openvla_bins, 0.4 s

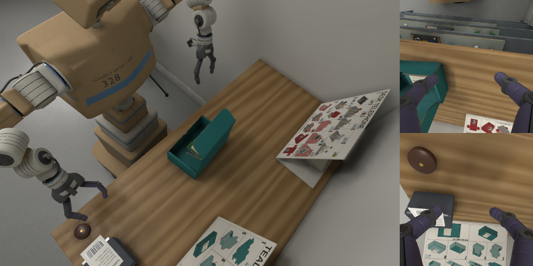R -346 239 749, 38 68 62, 58 -70 42, 69, tips 0 -43 146, 0 43 147. L 23 -248 987, 3 70 71, 59 -59 56, 82, tips 0 50 146, 0 -49 147. Base. Camera 1755, 8 -46 -88

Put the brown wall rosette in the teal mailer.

81 176 120 123 136 131 141 128 128 128 128 128 128 128 128 128 128 128 128 168 128 128 128 128 128 128 128 128 128
